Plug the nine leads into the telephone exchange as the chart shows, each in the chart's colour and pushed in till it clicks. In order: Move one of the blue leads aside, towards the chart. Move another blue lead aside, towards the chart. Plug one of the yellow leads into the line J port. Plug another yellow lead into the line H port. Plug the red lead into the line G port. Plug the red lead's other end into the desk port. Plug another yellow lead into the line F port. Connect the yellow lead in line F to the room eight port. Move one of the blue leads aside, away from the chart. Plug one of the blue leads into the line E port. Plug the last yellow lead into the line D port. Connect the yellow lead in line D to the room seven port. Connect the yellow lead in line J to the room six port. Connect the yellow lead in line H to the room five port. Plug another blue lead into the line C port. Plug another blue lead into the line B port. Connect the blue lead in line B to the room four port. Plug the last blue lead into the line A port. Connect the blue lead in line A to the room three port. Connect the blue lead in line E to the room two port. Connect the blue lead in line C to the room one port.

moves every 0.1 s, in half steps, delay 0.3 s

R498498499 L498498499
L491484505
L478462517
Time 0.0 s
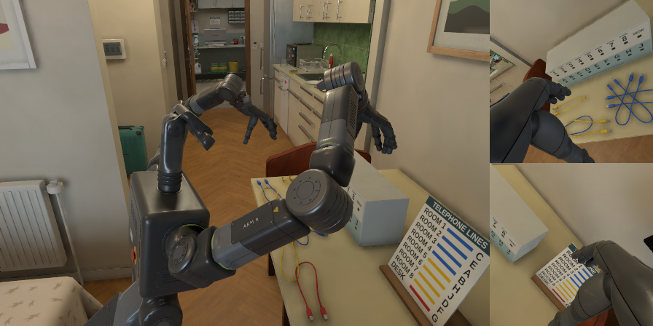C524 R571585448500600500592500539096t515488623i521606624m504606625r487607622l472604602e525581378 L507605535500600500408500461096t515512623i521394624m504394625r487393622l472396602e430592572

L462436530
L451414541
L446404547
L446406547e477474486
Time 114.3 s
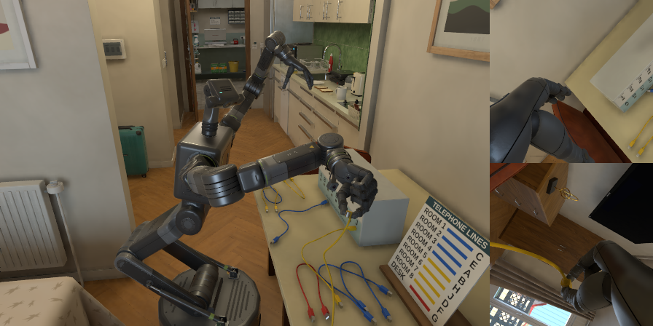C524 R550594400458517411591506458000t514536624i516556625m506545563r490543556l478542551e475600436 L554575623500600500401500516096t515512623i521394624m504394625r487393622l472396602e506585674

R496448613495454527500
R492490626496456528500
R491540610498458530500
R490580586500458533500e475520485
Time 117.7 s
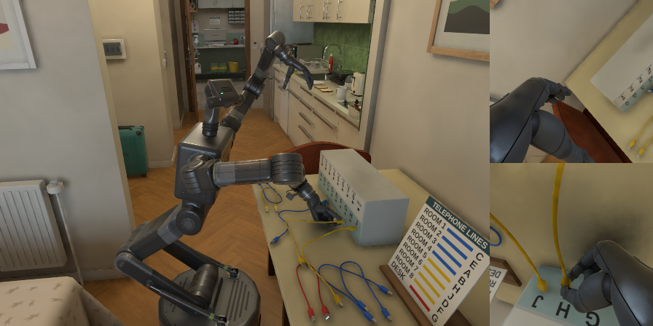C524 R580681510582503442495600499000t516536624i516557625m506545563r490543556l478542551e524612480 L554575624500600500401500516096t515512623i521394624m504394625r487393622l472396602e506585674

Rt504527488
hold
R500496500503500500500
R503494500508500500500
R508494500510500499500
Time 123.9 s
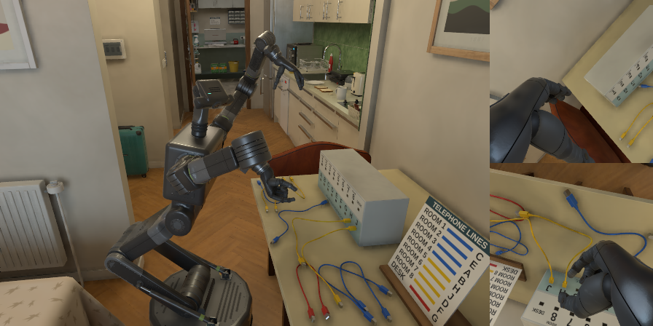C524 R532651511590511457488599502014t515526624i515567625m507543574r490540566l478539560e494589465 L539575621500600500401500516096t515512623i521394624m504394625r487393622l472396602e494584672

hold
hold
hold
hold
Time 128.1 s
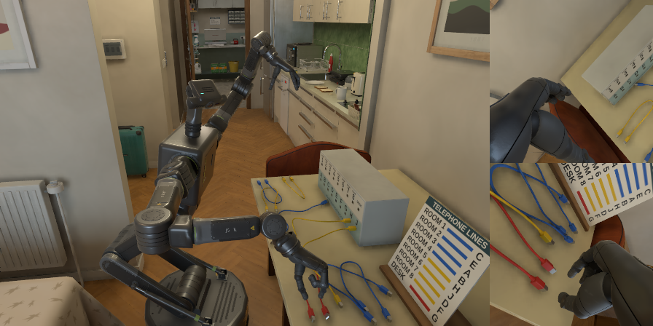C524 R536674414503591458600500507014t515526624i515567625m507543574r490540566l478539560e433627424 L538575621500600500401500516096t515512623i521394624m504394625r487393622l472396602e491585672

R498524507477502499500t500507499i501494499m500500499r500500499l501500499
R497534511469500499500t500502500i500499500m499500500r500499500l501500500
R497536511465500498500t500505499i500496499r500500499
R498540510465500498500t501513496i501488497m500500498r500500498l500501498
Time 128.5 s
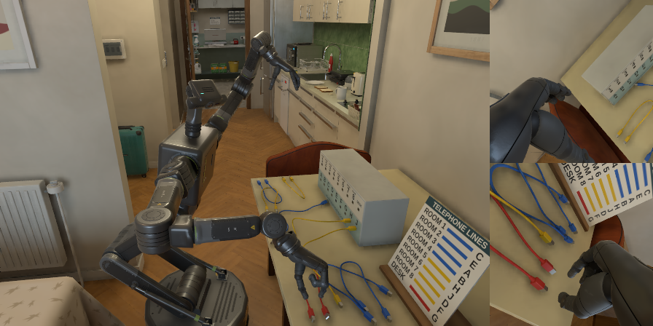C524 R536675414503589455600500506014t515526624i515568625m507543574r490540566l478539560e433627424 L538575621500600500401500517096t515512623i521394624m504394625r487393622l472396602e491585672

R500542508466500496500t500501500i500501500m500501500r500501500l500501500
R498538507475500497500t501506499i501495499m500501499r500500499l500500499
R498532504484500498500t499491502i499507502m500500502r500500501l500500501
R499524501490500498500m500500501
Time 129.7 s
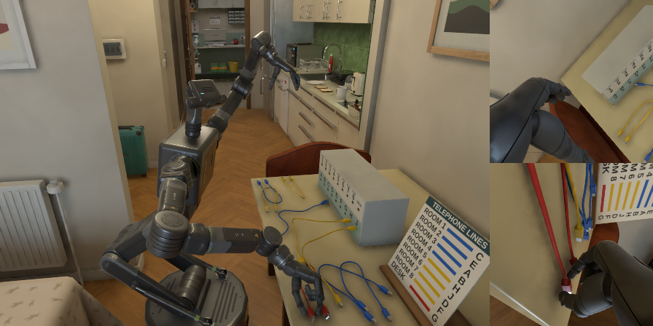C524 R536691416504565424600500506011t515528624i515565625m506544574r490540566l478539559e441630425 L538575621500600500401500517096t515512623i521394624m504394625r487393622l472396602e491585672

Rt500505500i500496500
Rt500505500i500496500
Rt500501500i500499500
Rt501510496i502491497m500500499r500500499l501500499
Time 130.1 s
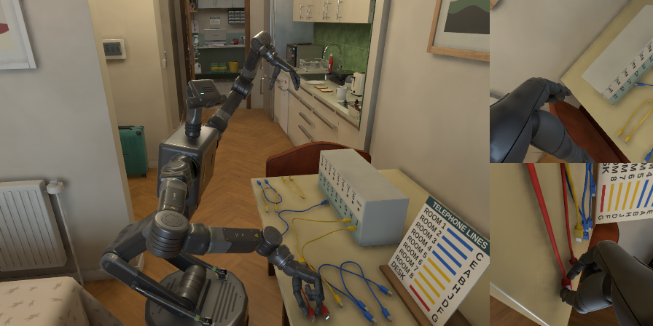C524 R536691416504565424600500506004t515534625i516562625m506544574r490540566l478539559e441630425 L538575621500600500401500517096t515512623i521394624m504394625r487393622l472396602e491585672

Rt502520491i503481492m500500497r500500497l501500497
Rt503526488i505475489
Rm500500497r500500497
Rm500500497r500500497l500500498
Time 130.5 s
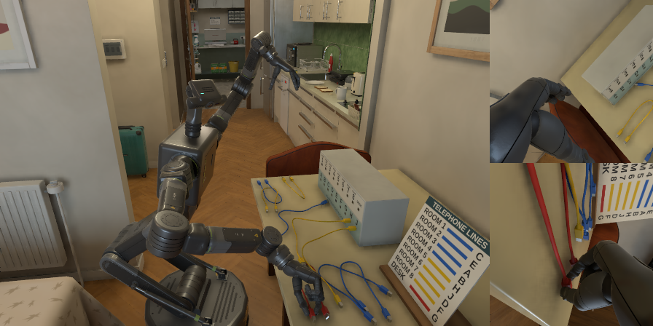C524 R536691416504565424600500506001t515536625i516560625m506544574r490540566l479539559e441630425 L538575621500600500401500516096t515512623i521394624m504394625r487393622l472396602e491585672

Rm500500497l500500498
Ri505476489m500500497r500500497l500501498
hold
R500492500t503525489i505475488m500500497r500501497l500501498
R510468490t503526488i505474487m500500497l500501498
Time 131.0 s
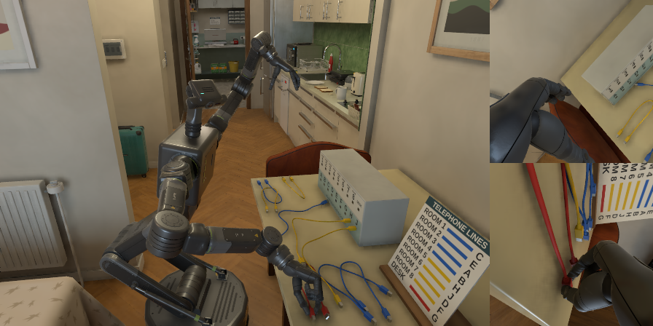C524 R536691416504565424600500506000t515538624i516559625m506544569r490540561l479540555e441630425 L538575621500600500401500516096t515512623i521394624m504394625r487393622l472396602e491585672

R520438481m500500497r500501498l500501498e503482500
R528408471500494500500m500500497r500501498l500501498e497476500
R533380465500486500500m500501498
R530368465500474500500r499501499
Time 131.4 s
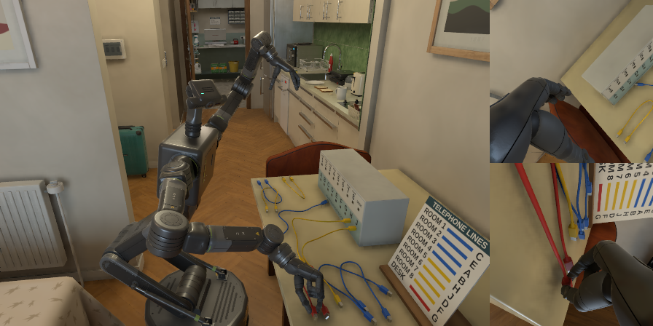C524 R537687414504565424600500506000t515538624i516559625m506544565r490541558l478541552e440630425 L538575621500600500401500516096t515512623i521394624m504394625r487393622l472396602e491585672

R525364471499466499500
R517364478489460497500
R513366482479456492500
R507366487472452488500
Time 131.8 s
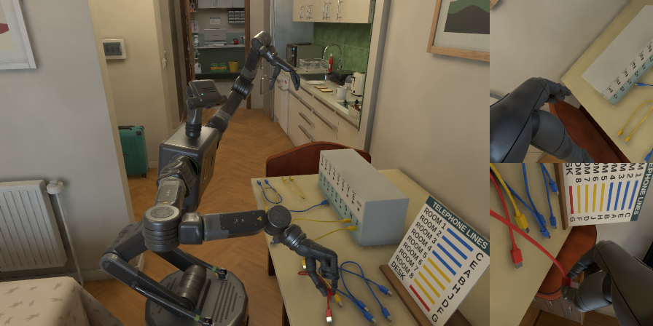C524 R545662407515565426598500519000t515538624i517559625m507545563r490542556l478542551e438625425 L538575621500600500401500517096t515512623i521394624m504394625r487393622l472396602e491585672

R502368490468450484500
R499370490468450481500
R499368490468448478500
R500366492467450479500e506482503
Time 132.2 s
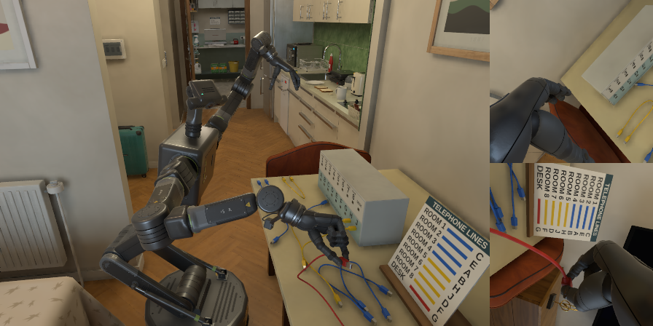C524 R548633404543552426586499550000t515538624i517559625m507545563r490542556l478542551e433624425 L538575621500600500401500517096t515512623i521394624m504394625r487393622l472396602e491585672

R502370493465452481500e524466505
R501366499461456479500
R503368509461460479500
R500388547466464488500
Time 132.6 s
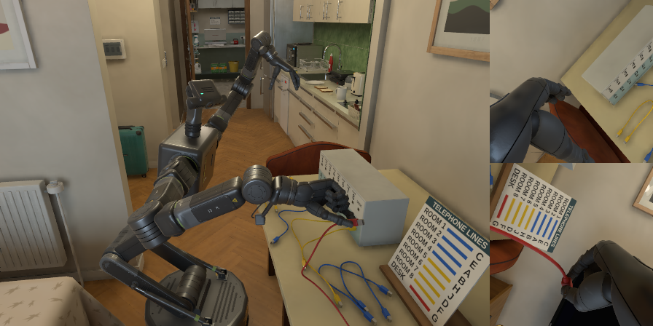C524 R550604401575527439563503578000t515538624i517559625m507545563r490542556l478542551e432622425 L538575620500600500401500517096t515512623i521394624m504394625r487393622l472396602e491585672

R497418586473468498500
R490460614473472504500
R489506624473478504500e482500498
R492558604471484511500
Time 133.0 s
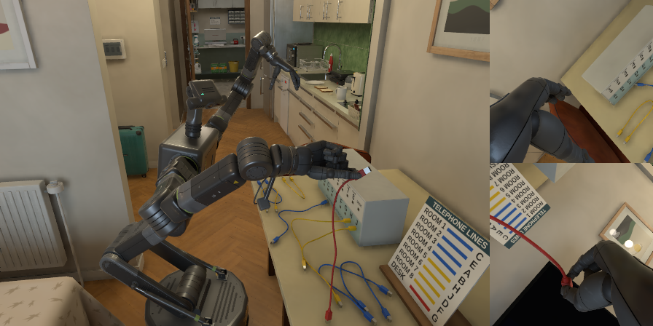C524 R551578408591504460539519590000t515538624i517559625m507545563r490542556l478542551e440614426 L538575620500600500401500516096t515512623i521394624m504394625r487393622l472396602e491585672

R497596578470490518500
R504614571468500525500
R510610579467510526500
R513590601464516523500
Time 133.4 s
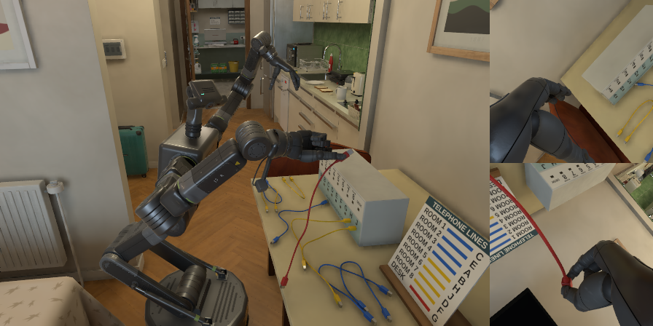C524 R549583431596503473524540589000t515538624i517559625m507545563r490542556l478542551e438613426 L538575621500600500401500517096t515512623i521394624m504394625r487393622l472396602e491585672

R516572618463516519500
R517562628464514515500e563446520
R517562628464514515500e584434533
R514566622463512516500e599432546
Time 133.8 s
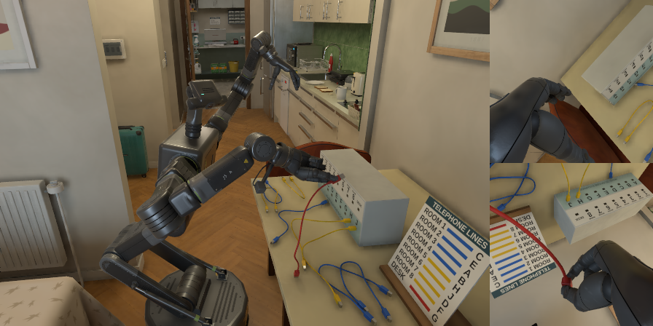C524 R552606450592512463521565573000t515538624i517559625m507545563r490542556l478542551e438615426 L538575620500600500401500517096t515512623i521394624m504394625r487393622l472396602e491585672

R514576619463510519500e615438562
R513580612464508520500e620442579
R509588605466508522500
R505594598466506522500
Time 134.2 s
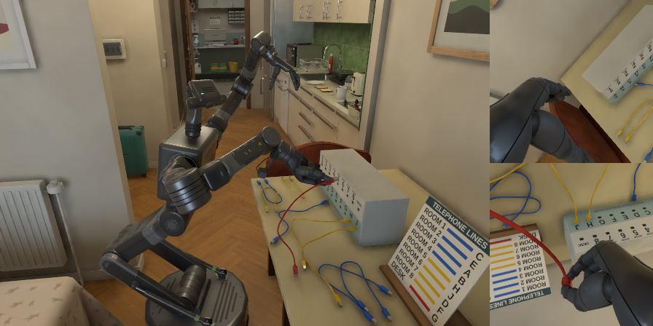C524 R555620476587510452518585550000t515538624i517559625m507545563r490542556l478542551e455603432 L538575621500600500401500516096t515512623i521394624m504394625r487393622l472396602e491585672

R502600592467504523500
R502604586468502522500e605510615
R505610584471500516500e596528621
R520612575474498508500
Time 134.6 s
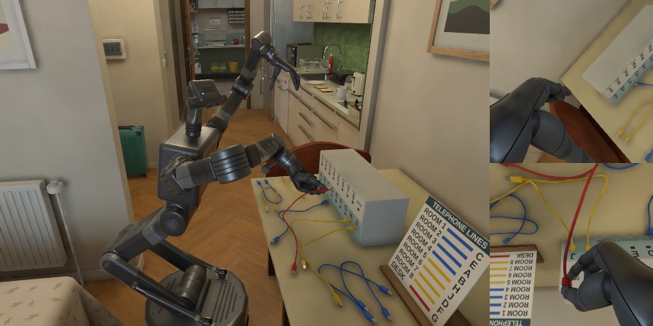C524 R557640498582510444505597525000t515538624i517559625m507545563r490542556l478542551e482593452 L538575621500600500401500516096t515512623i521394624m504394625r487393622l472396602e491585672

R541608566477498502500e576586599
R565594551486500500500t504526488i504474487r500501500e558596578
R580580537494500500500e538592557
R572554520e521574530
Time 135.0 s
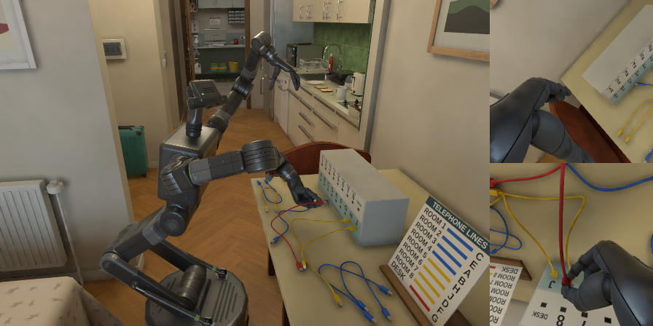C524 R563667517581505442496600502000t515538624i517559625m507545563r490542556l478542551e507605482 L538575621500600500401500516096t515512623i521394624m504394625r487393622l472396602e491585672

R552530508e511550517
R530512499
hold
hold
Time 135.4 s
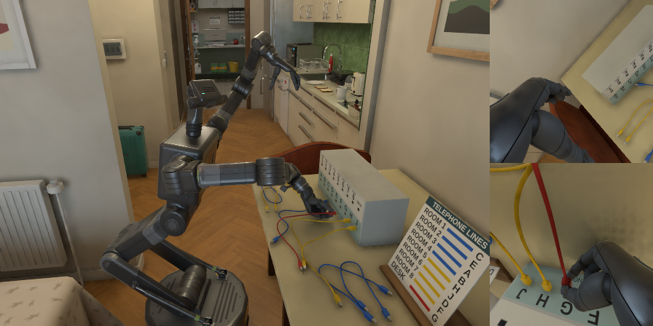C524 R576680523581503441496600499000t516538624i517559625m507545563r490543556l478542551e512619491 L538575621500600500401500517096t515512623i521394624m504394625r487393622l472396602e491584672

hold
hold
hold
hold
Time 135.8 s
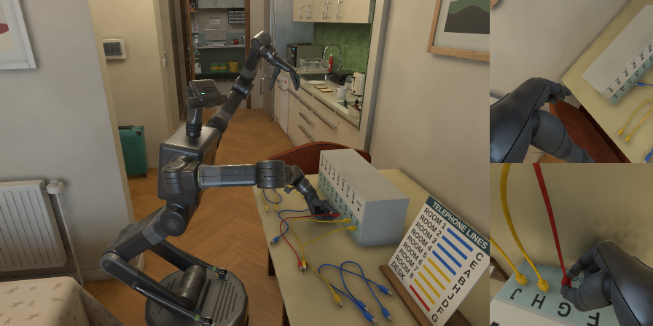C524 R579681523581503442496600499000t516538624i517559625m507545563r490543556l478542551e513621492 L538575621500600500401500517096t515512623i521394624m504394625r487393622l472396602e491585672

R499498496
hold
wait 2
R500492500514500500500
R503488500527500499500
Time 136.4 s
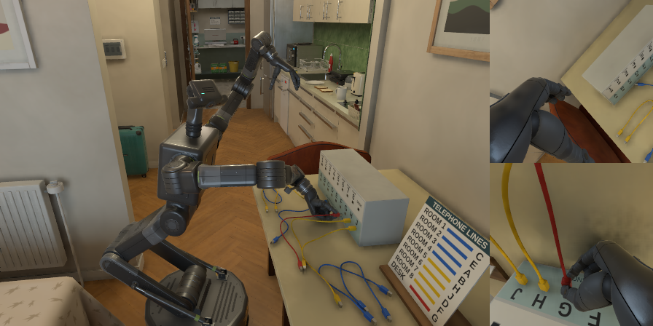C524 R579681522581503442496600499000t516538624i517559625m507545563r490543556l478542551e513621491 L538575621500600500401500516096t515512623i521394624m504394625r487393622l472396602e491585672

R507490499521500499500
R510498499
R510500502
R507498502
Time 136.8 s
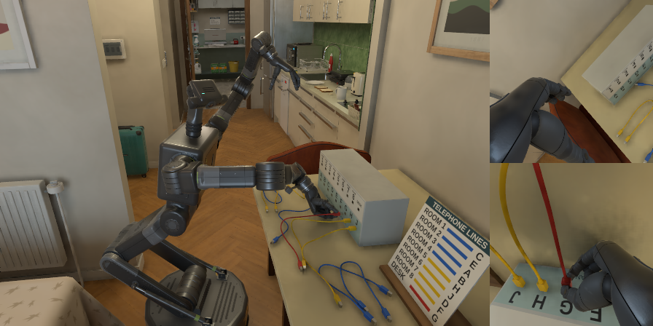C524 R580680522581510443496599512000t516538624i517559625m507545563r490543556l478542551e512621487 L538575621500600500401500516096t515512623i521394624m504394625r487393622l472396602e491585672

R506496500
R504496499
R501498499
hold
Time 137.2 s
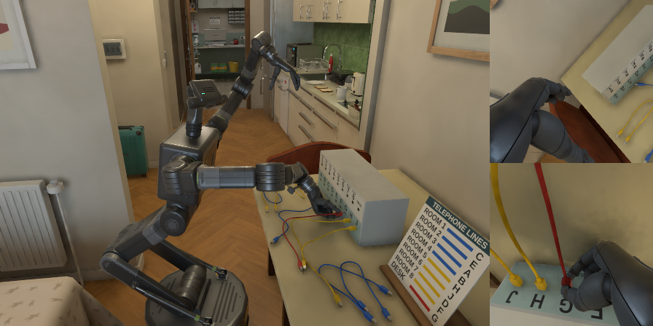C524 R582680523581510443496599512000t516538624i517559625m507545563r490543556l478542551e512621488 L538575621500600500401500516096t515512623i521394624m504394625r487393622l472396602e491585672

hold
R504498499499498501500t505531485i505469484
R507498499500498503500t506535481i507465480
R510496499500498503500t506536480i507464479
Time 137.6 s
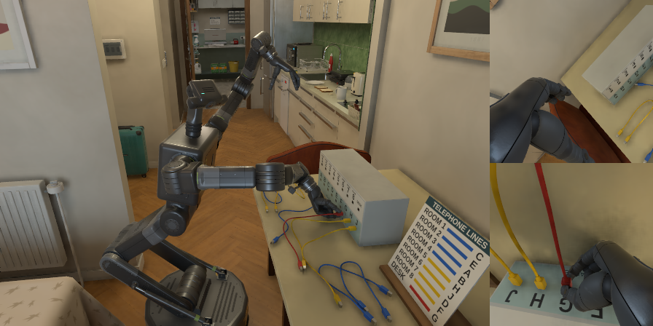C524 R583680523581511443496599512000t516538624i517559625m507545563r490543556l478542551e512622488 L538575621500600500401500517096t515512623i521394624m504394625r487393622l472396602e491585672

R511494500501500504500
R514494500500500506500t504536480
R516494499500498506500
R517494498500498503500
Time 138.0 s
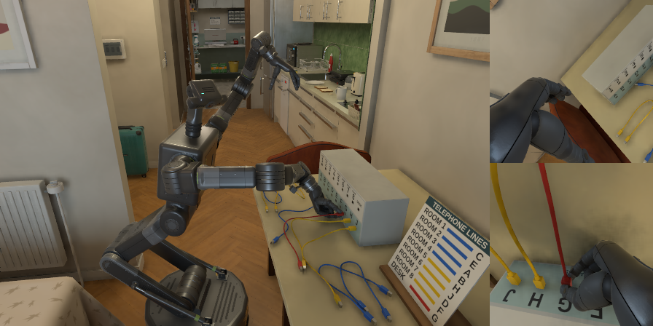C524 R584680523582512443493599512000t518539624i516559625m507545563r490543556l478542551e512622488 L538575621500600500401500517096t515512623i521394624m504394625r487393622l472396602e491585672

R520494498499498501500
R520496498500498500500
Rt502536480
hold
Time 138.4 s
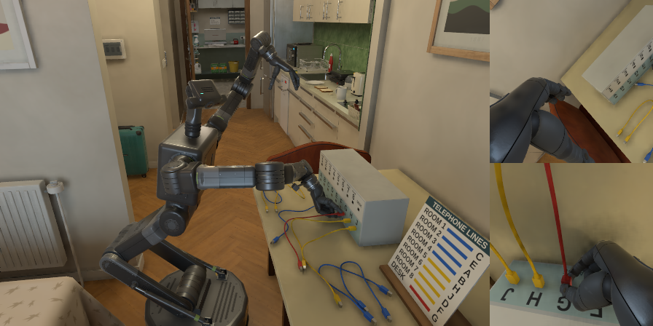C524 R584680523581516443489599511000t519539623i516559625m507545563r490543556l478542551e512622490 L538575621500600500401500517096t515512623i521394624m504394625r487393622l472396602e491585672

hold
R507496496502498496500
R499496493502494493500
R499498493502492490500
R502500493502492490500
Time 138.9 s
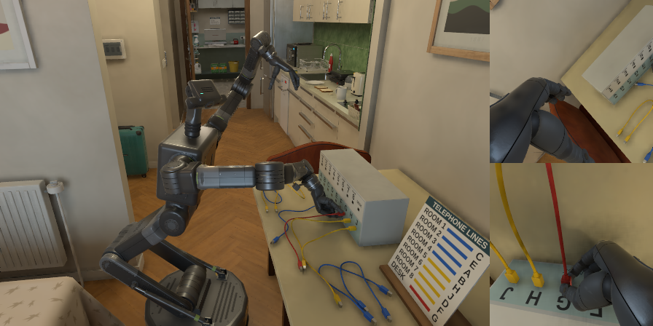C524 R585680523581516444488599511000t519539623i516559625m507545563r490543556l478542551e512622490 L538575621500600500401500517096t515512623i521394624m504394625r487393622l472396602e491585672

R506498494502494493500
R510498496
R516498496
R518496496
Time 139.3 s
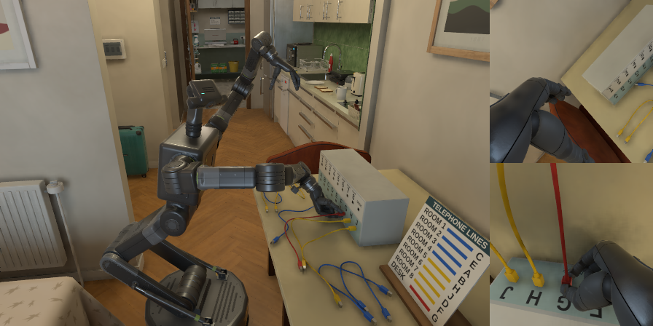C524 R585680523584512447493599511000t518539623i516559625m507545563r490543556l478542551e512622487 L538575621500600500401500516096t515512623i521394624m504394625r487393622l472396602e491585672

hold
R517498495
R516498496
hold
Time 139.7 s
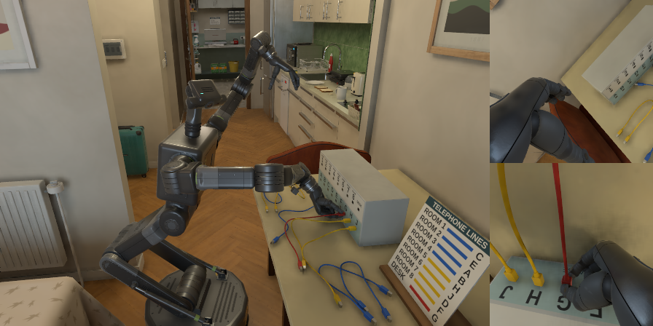C524 R585680523585512448493599511000t518539623i516559625m507545563r490543556l478542551e512622487 L537575621500600500401500517096t515512623i521394624m504394625r487393622l472396602e491585672

hold
R502498496t503533482i507467481
R492498497t501525488i504475488
R492498497t501509497i502491497
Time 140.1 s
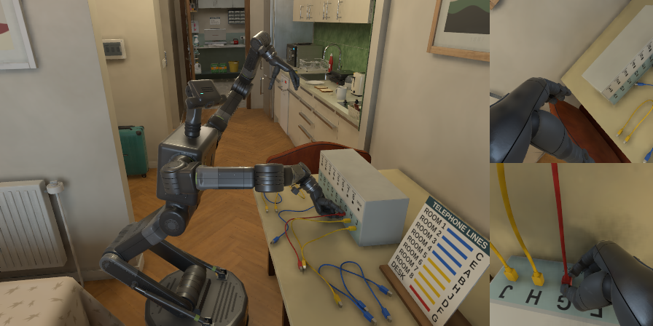C524 R585680523585512448493599511000t518539623i516559625m507545563r490543556l478542551e512622487 L537575621500600500401500517096t515512623i521394624m504394625r487393622l472396602e491585672

Rt501500500i499500500
R493496498t500499500i499501500
R493496498t500499500i499501500
Rt501498499i500501499
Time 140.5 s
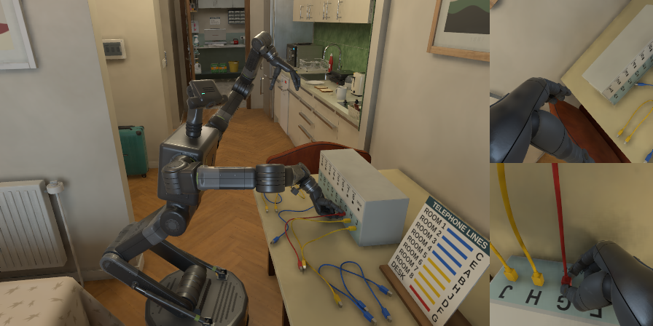C524 R585680523585511449494599511000t517538624i518559625m507545563r490543556l478542551e512622486 L539576621500600500401500516096t515512623i521394624m504394625r487393622l472396602e491585672

Rt500493500i499505500m500500502r500499501l500499501
Rt499491500i499507499m500501504r500500503
Rt498493501i499506500m500500505r500499504l501498505
Ri500501500m500498507r500498507l501499503
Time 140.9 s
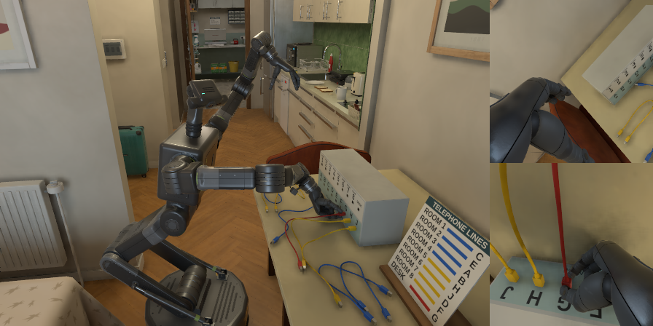C524 R584680523585511449494599512003t517536624i516562625m507545563r490543556l478542551e512622486 L538575621500600500401500517096t515512623i521394624m504394625r487393622l472396602e491585672

Rt499498501l501499506
Rt499499500m500499504r500499505
R494498500r500500502l500499504
R481496507i500499500m500500502r500500502l500500502e501490507
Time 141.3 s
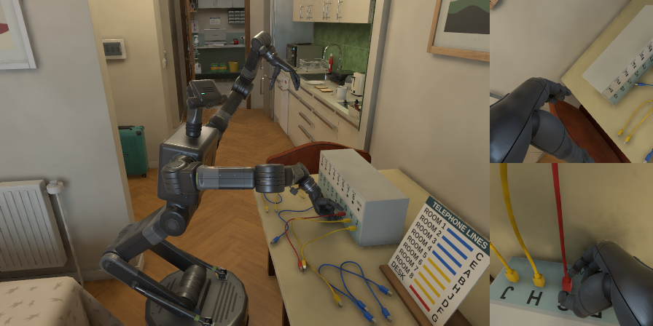C524 R584680523585511449494599512014t516528624i515569625m507545569r490541561l478540555e511622486 L538575621500600500401500517096t515512623i521394624m504394625r487393622l472396602e491585672

R464490515
R439472520500496500500
R416452517500492500500
R408434505500490500500
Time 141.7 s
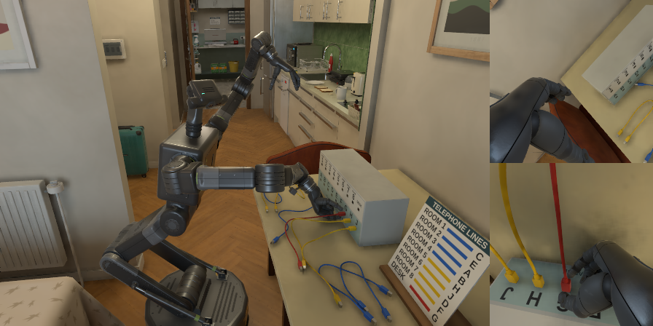C524 R583680524585511449494599512014t515527624i515568625m507543573r490540565l478539559e511621486 L538575621500600500401500516096t515512623i521394624m504394625r487393622l472396602e491585672

R407424492500488500500
R410418487500486500500
R414420485500486500500e463442455
R427430487500488500500e465448467 Le500500500
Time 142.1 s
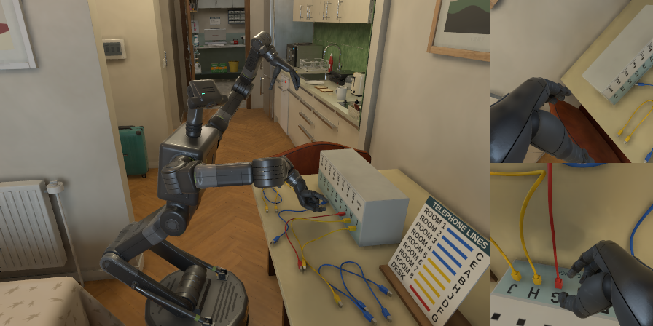C524 R567671527588511453493599511014t515527624i515567625m507543574r490540566l478539560e509613481 L538575621500600500401500517096t515512623i521394624m504394625r487393622l472396602e491585672

R444446490500492500500
R470472495
R490488498
hold
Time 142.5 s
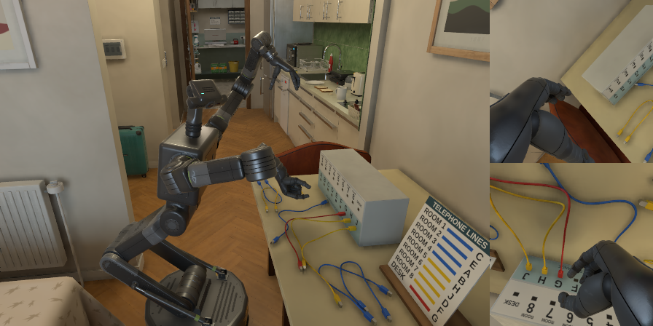C524 R548654525592511464492599510014t515527624i515567625m507543574r490540566l478539560e500600470 L538575621500600500401500517096t515512623i521394624m504394625r487393622l472396602e491585672

R499498499499500499500
R497498497
hold
hold
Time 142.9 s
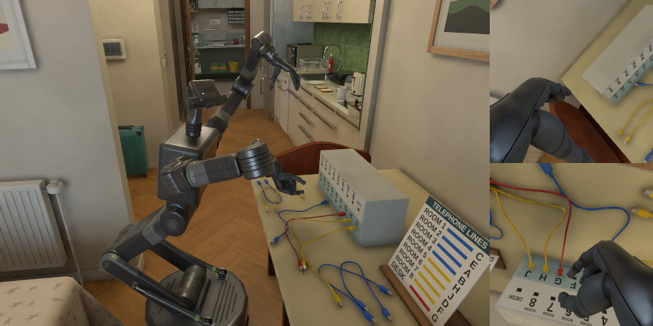C524 R546652525593512464492599510014t515527624i515567625m507543574r490540566l478539560e500599470 L538575621500600500401500516096t515512623i521394624m504394625r487393622l472396602e491585672

hold
R497502489511510497500
R496504476523522495500
R494504464531534492500
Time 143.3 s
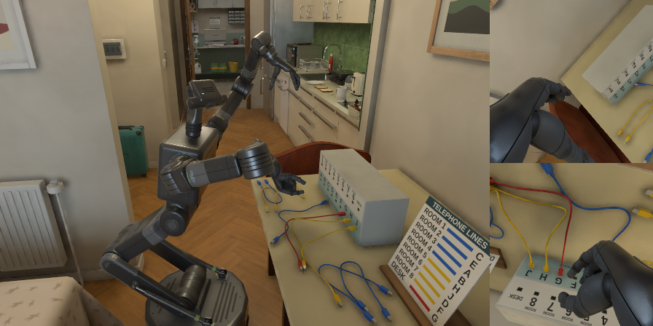C524 R546652525593511464492599510014t515527624i515567625m507543574r490540566l478539560e500599470 L538575621500600500401500517096t515512623i521394624m504394625r487393622l472396602e491585672

R493504455538540488500
R493504452543544487500
R494502450543546487500
R494500450541546488500
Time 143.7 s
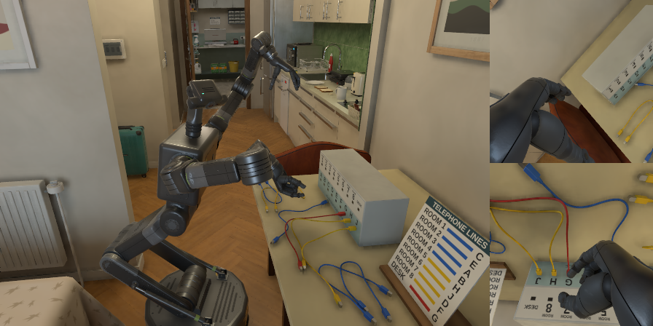C524 R545653517583516447503595532014t515527624i515567625m507543574r490540566l478539560e498604464 L538575621500600500401500517096t515512623i521394624m504394625r487393622l472396602e491585672

R493498452540546487500
R494498450541548485500
R494498450541548485500e470518463
R494498448540548487500e464512460
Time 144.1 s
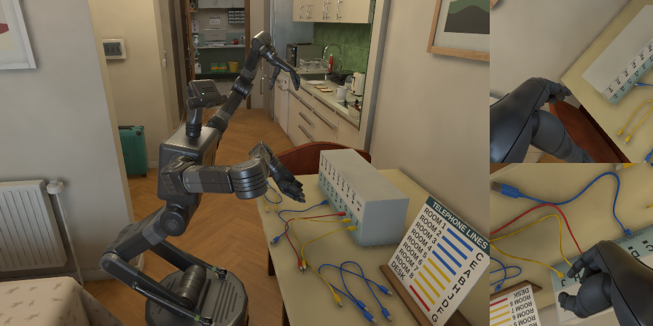C524 R543654508566527430523582553014t515527624i515567625m507543574r490540566l478539560e494608457 L538575621500600500401500517096t515512623i521394624m504394625r487393622l472396602e491585672

R494500448539546485500
R494502448537546484500
R494506448537548484500
R494510448537550484500
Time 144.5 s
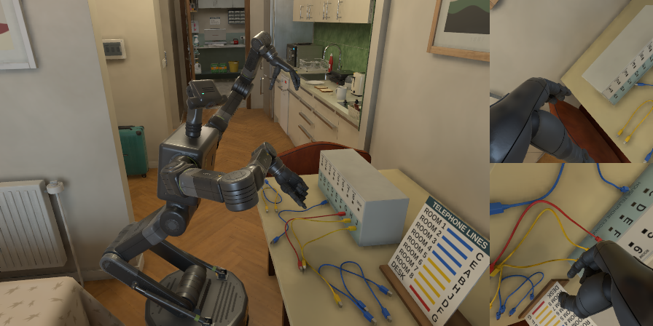C524 R541655495540546421555557561014t515527624i515567625m507543574r490540566l478539560e485613446 L538575621500600500401500517096t515512623i521394624m504394625r487393622l472396602e491585672

R491514447537548484500
R491520445537548484500
R491524445536548482500
R491532445536550482500
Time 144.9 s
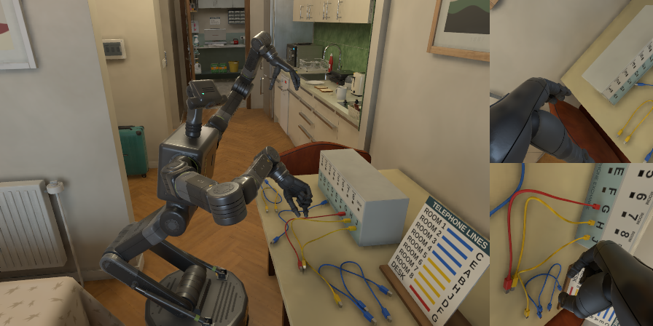C524 R540657485521562425578536551014t515527624i515567625m507543574r490540566l478539560e479617440 L538575621500600500401500517096t515512623i521394624m504394625r487393622l472396602e491585672

R493536446534550481500
R491540447533548482500e451522478
R490540449530546482500
R492532460523536486500
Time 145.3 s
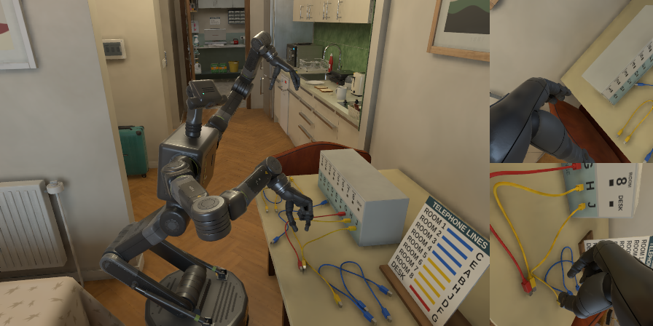C524 R537666473503581442597512522014t515527624i515567625m507543574r490540566l478539560e466626432 L538575621500600500401500517096t515512623i521394624m504394625r487393622l472396602e491585672

R493522476514522492500
R497510489507512496500
hold
hold
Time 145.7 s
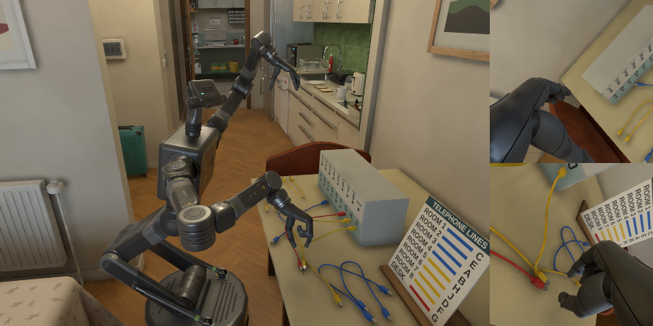C524 R536673465498590456600501498014t515527624i515567625m507543574r490540566l478539560e459629429 L538575621500600500401500517096t515512623i521394624m504394625r487393622l472396602e491585672

hold
hold
hold
R497498503
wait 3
